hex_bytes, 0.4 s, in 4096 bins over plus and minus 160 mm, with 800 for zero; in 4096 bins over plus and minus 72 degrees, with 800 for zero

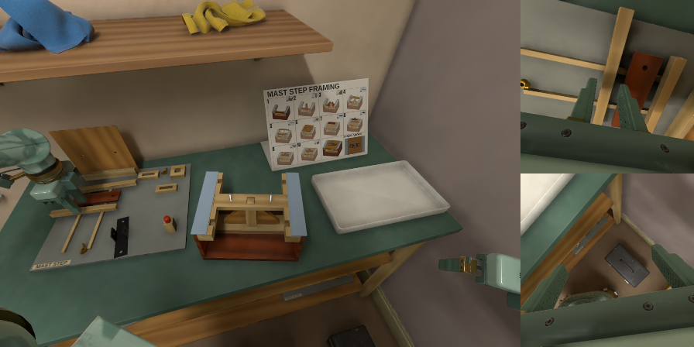R 418 445 159, 14 91 40, 94 1 -34, 110. L -522 530 389, -1 100 0, -14 -1 99, 28. Base. Head 20 46. Camera 587, 0 72 69, 100 0 0

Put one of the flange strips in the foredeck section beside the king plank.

8008008008008008000007EA8108E47FF7F07FCBDE800800800800800
